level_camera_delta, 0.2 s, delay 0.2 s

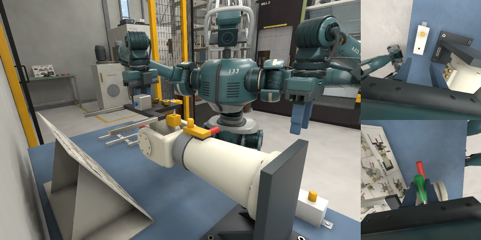R -134 156 646, 1 100 -1, 75 0 66, 22. L 286 174 438, -1 100 0, -75 0 -66, 44. Base. Camera 417, -1 32 95, 100 4 0

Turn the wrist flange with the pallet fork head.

R512500509501517500495 L500500500 B500500500
